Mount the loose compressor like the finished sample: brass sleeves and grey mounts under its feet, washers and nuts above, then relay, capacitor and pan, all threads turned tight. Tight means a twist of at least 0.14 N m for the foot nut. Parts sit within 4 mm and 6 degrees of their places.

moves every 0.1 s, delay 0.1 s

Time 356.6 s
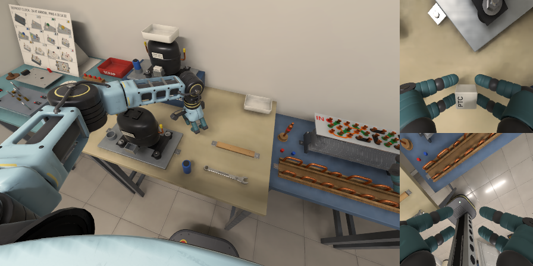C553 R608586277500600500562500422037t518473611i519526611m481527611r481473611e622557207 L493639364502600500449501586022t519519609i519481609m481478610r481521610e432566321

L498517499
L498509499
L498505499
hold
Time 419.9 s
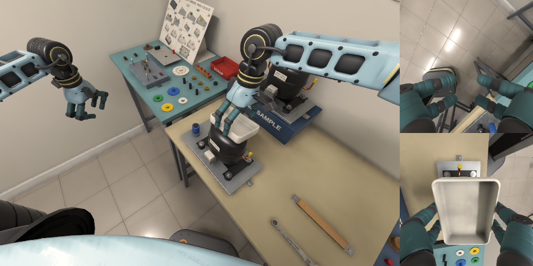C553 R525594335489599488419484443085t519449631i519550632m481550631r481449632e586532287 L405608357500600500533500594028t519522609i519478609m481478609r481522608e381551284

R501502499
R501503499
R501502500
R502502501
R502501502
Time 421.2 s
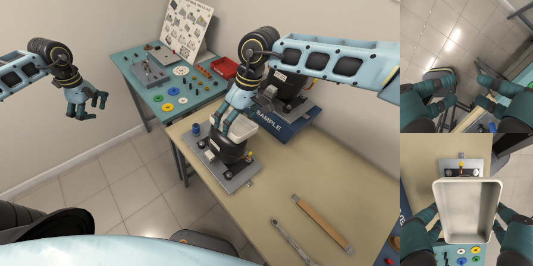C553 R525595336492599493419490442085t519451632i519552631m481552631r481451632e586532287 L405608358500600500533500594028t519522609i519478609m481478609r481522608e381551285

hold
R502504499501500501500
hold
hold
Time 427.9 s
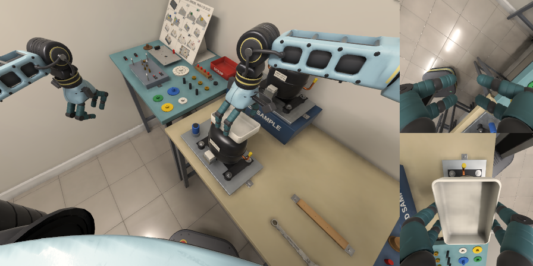C553 R526594335495600494419493442085t519450632i519551631m481551632r481450631e585530287 L405608357500600500533500594028t519522609i519478609m481478609r481522608e381551284

R499503498
R497503499
R496503500
R496503500
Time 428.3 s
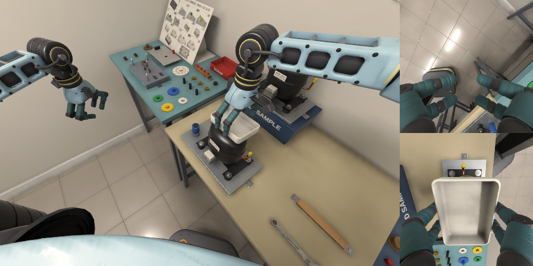C553 R526594335495600495419493442085t519449632i519550632m481550632r481449631e585530287 L405608357500600500533500594028t519522609i519478609m481478609r481522608e381551284

R497504499
R499504499499500503500
R501505499499500505500
R503506498499500507500i500485501m500485501e510505497
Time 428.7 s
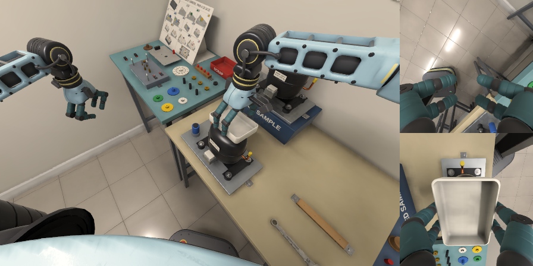C553 R525594336495600495419493442085t519449632i519550632m481550632r481449631e584531287 L405608357500600500533500594028t519522609i519478609m481478609r481522608e381551285

R504507498499500508500
hold
R502506499499500504500
hold
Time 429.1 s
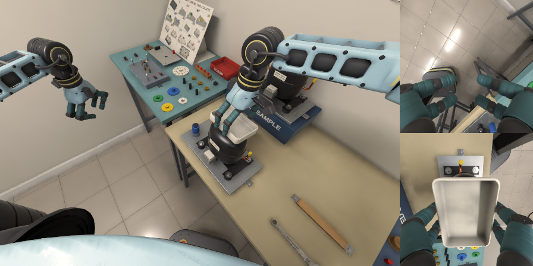C553 R525595336488599496419488442085t519449632i519551632m481550632r481449631e588532286 L405608357500600500533500594028t519522609i519478609m481478609r481522608e381551285

hold
hold
R501503499499500501500
R502500498
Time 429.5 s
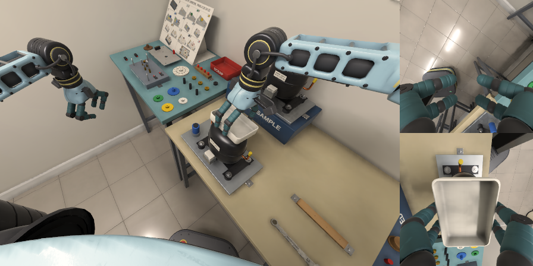C553 R525595336486599495419486442085t519449632i519551632m481550632r481449631e588532286 L405608358500600500533500594028t519522609i519478609m481478609r481522608e381551285

R502498498499500502500
R502496498
hold
R501497498
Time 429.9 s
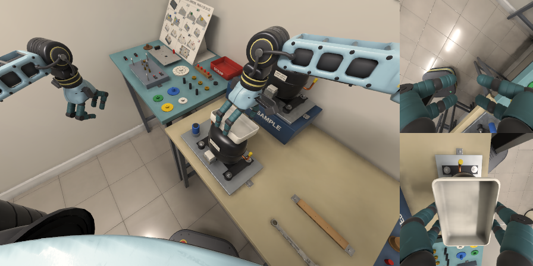C553 R526594335485599495420484443085t519449632i519551632m481550632r481449631e589532285 L405608357500600500533500594028t519522609i519478609m481478609r481522608e381551284

hold
hold
hold
R499500498503499498500
R498500498506499497500
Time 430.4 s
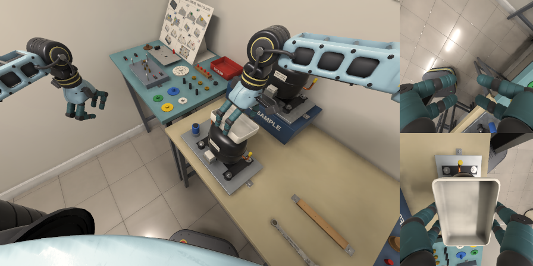C553 R526594335484599494420484443085t519449632i519551632m481550632r481449631e589532285 L405608357500600500533500594028t519522609i519478609m481478609r481522608e381551284

R498500498509500496500
R499500498509500496500
hold
hold
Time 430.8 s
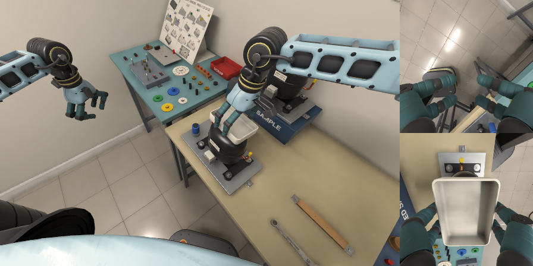C553 R525594335488599502419492441085t519449632i519551632m481550632r481449631e589530284 L405608357500600500533500594028t519522609i519478609m481478609r481522608e381551284

hold
R501500499501500500500
hold
hold
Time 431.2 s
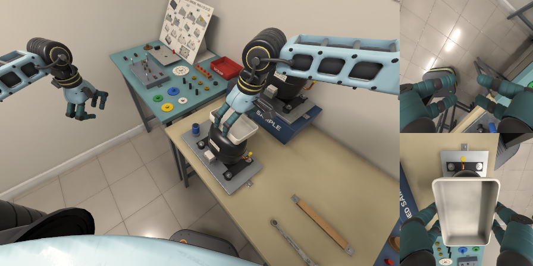C553 R525594335490599504420494441085t519449632i519551632m481550632r481449631e589529284 L405608357500600500533500594028t519522609i519478609m481478609r481522608e381551284

R501500498
R501502498
R501503498
R501503497
R501502496
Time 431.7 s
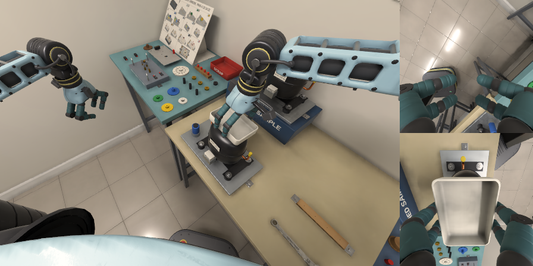C553 R525594335490599505420495441085t519449632i519551632m481550632r481449631e590529284 L405608357500600500533500594028t519522609i519478609m481478609r481522608e381551284

R500502494
R500503494
R500503494
R501504496498500501500
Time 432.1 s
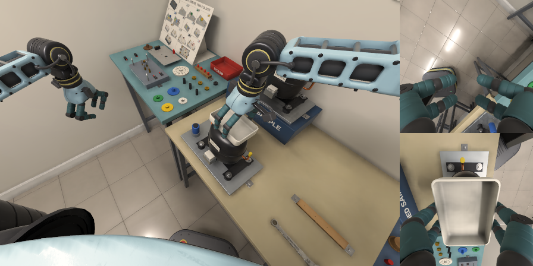C553 R525595334490599505420495441085t519449632i519551632m481550632r481449631e590529284 L405608357500600500533500594028t519522609i519478609m481478609r481522608e381551284

R501504498495500502500
R501505500493500503500
R501506502492500503500
R502506501494500503500
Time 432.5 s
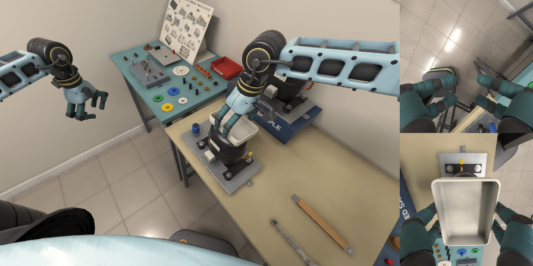C553 R525595334489599502420492441085t519449632i519551632m481550632r481449631e590530285 L405608357500600500533500594028t519522609i519478609m481478609r481522608e381551284

hold
hold
hold
hold
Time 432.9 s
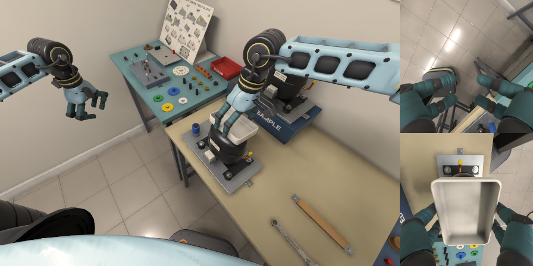C553 R525595335487599497420488441085t519449632i519551632m481551632r481449631e589532286 L405608357500600500533500594028t519522609i519478609m481478609r481522608e381551285

R501502499499500501500
R501500500
R501497500499500501500
R501496500
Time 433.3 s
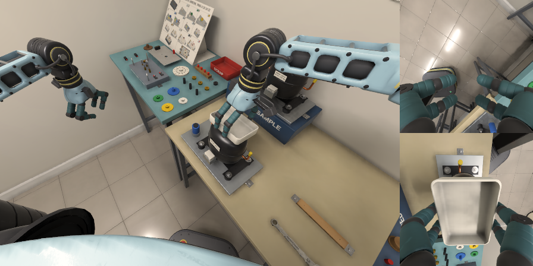C553 R525595335487599496420487442085t519449632i519551632m481551632r481449631e589532286 L405608357500600500533500594028t519522609i519478609m481478609r481522608e381551285

R501496499
hold
hold
hold
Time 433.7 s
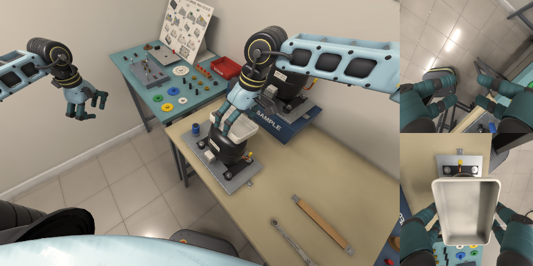C553 R525594335486599495420486442085t519449632i519551632m481551632r481449631e589531285 L405608357500600500533500594028t519522609i519478609m481478609r481522608e381551284

hold
R501499499497499501500
R501499499494499502500
R501499499492498503500
R501500499492499503500
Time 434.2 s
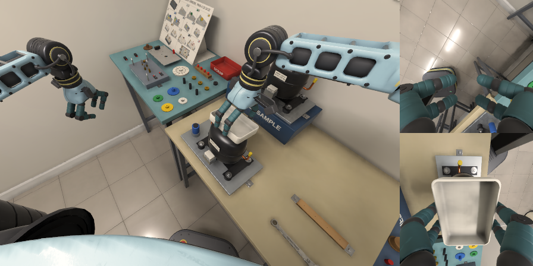C553 R525594335485599493420484442085t519449632i519551632m481551632r481449631e588532286 L405608357500600500533500594028t519522609i519478609m481478609r481522608e381551284

hold
hold
R501499499499500501500
hold
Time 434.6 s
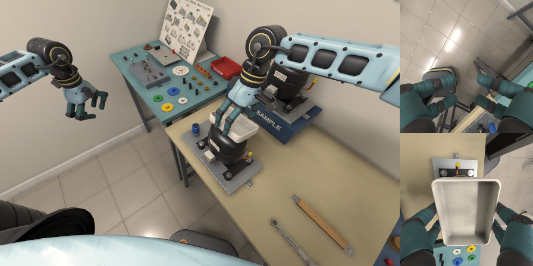C553 R525594335483598486421478442085t519449632i519551632m481551632r481449631e587534287 L405608357500600500533500594028t519522609i519478609m481478609r481522608e381551284

hold
hold
hold
R502501498
R502502498
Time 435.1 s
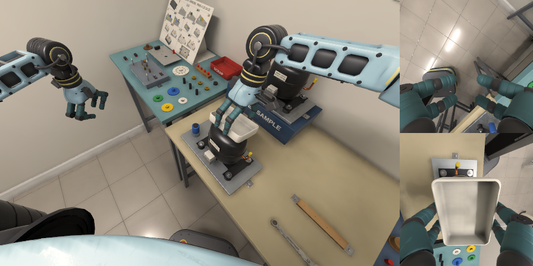C553 R525594335482597485422477442085t519449632i519551632m481551632r481449631e587534287 L405608357500600500533500594028t519522609i519478609m481478609r481522608e381551284

R502503498
R502503500r501515501
R501502501
R501501503
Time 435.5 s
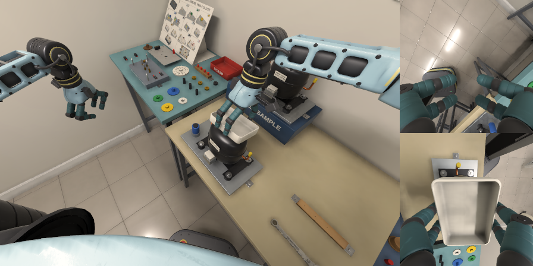C553 R526595335482597485422477442085t519450632i519551632m481551632r481449631e587534287 L405608357500600500533500594028t519522609i519478609m481478609r481522608e381551284

R501501503
R502501503
R502502501502500499500
R502503499505500498500
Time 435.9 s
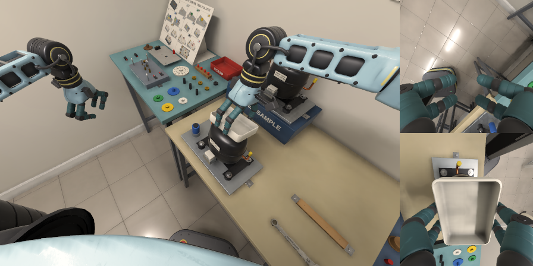C553 R526595336482597485421477442085t519450632i519552631m481551632r481450631e587535288 L405608357500600500533500594028t519522609i519478609m481478609r481522608e381551285

R501504498507500497500m501482501
R501504497508500497500
R501504497
R502504498504500500500
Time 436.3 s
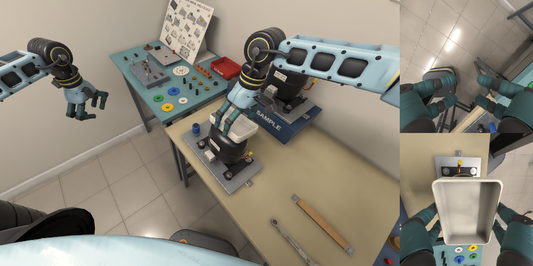C553 R526595336486599492421483441085t519451632i519552631m481552632r481450632e588533287 L405608357500600500533500594028t519522609i519478609m481478609r481522608e381551285

hold
hold
hold
hold
R502502498501500500500
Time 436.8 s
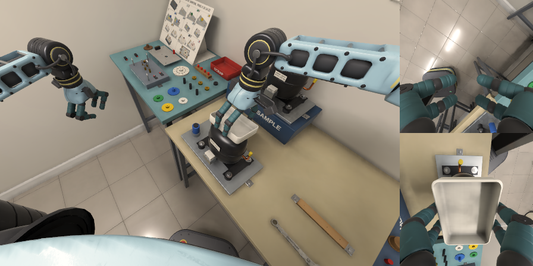C553 R526595336486599494421485441085t519451632i519552631m481552632r481450632e589533286 L405608357500600500533500594028t519522609i519478609m481478609r481522608e381551285

R502499498
R502497498502500500500
R502495498
hold
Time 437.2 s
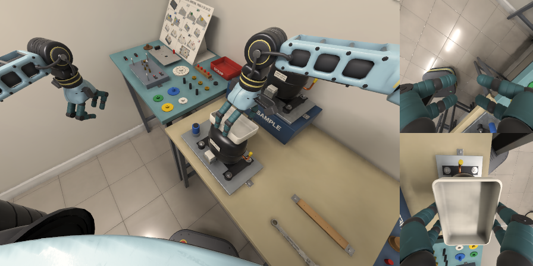C553 R526595335486599494420485441085t519451632i519552631m481552632r481450632e589532286 L405608357500600500533500594028t519522609i519478609m481478609r481522608e381551284

R501496498
hold
hold
hold
hold
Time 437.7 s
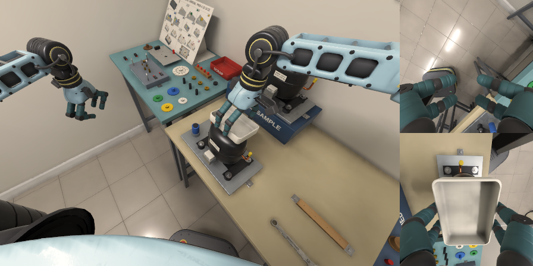C553 R525594335486599495421486441085t519450632i519552631m481551632r481450632e589532285 L405608357500600500533500594028t519522609i519478609m481478609r481522608e381551284

R501499499500500503500
R501499500500500507500
R501500500500500509500
R501500500500500510500
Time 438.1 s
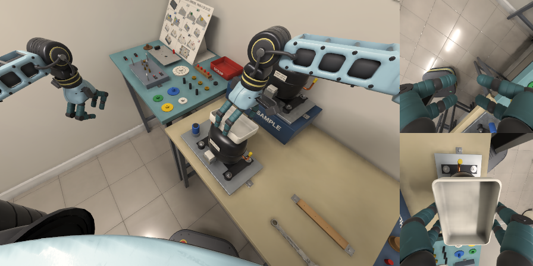C553 R525594335482598495421483441085t519450632i519552631m481551632r481450632e590532285 L405608357500600500533500594028t519522609i519478609m481478609r481522608e381551284

R501501499
hold
hold
hold
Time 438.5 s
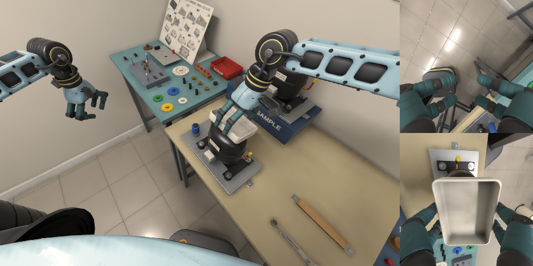C553 R525594335475597495423477441085t519450632i519552631m481551632r481450632e593535284 L405608357500600500533500594028t519522609i519478609m481478609r481522608e381551284

R500500498
R500502498
R501502498
R502503498
R504503498
R506503498
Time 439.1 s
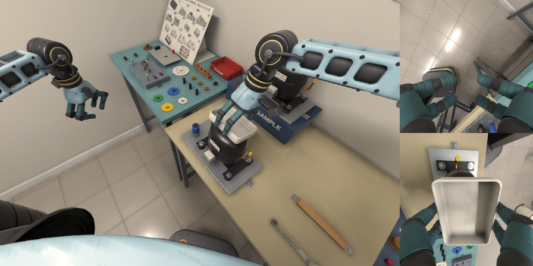C553 R525594335475597495423477441085t519450632i519552631m481551632r481450632e593535284 L405608357500600500533500594028t519522609i519478609m481478609r481522608e381551284

R507503498
R507504498
R504504498500500498500
R502505499500500496500
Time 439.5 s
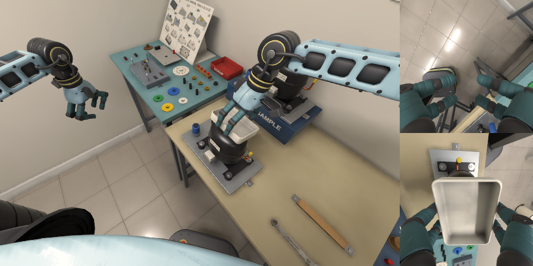C553 R526594335475597495423477441085t519450632i519552631m481551632r481450632e594535283 L405608357500600500533500594028t519522609i519478609m481478609r481522608e381551284

R499506499500500493500
R498506499501500492500
R498506499
hold
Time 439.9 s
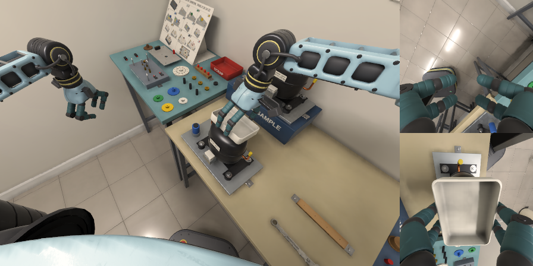C553 R526595335481598495421482441085t519450632i519552631m481551632r481450632e592534285 L405608357500600500533500594028t519522609i519478609m481478609r481522608e381551285

hold
hold
R500503500499500499500
R499500500
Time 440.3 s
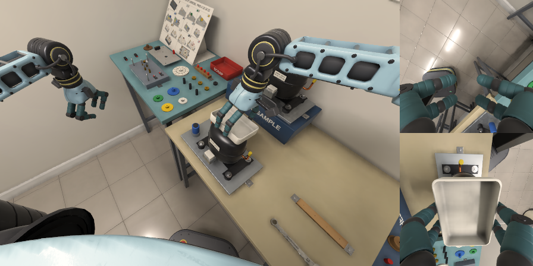C553 R526595336483599497421485441085t519450632i519552631m481551632r481450631e590533285 L405608358500600500533500594028t519522609i519478609m481478609r481522608e381551285

R499498500499500499500
R499496500
hold
hold
